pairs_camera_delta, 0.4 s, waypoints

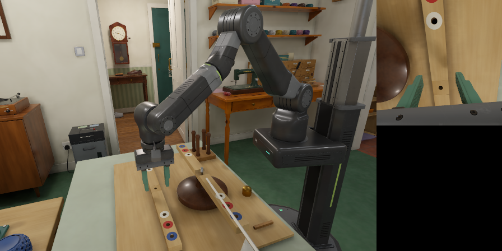R -99 185 675, 3 94 33, -94 14 -30, 54. Base. Camera 470, -3 -94 -33

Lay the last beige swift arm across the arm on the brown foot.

position x=-1 y=+43 z=+19 | base forward=+0 left=+0 turn_left=+0.0
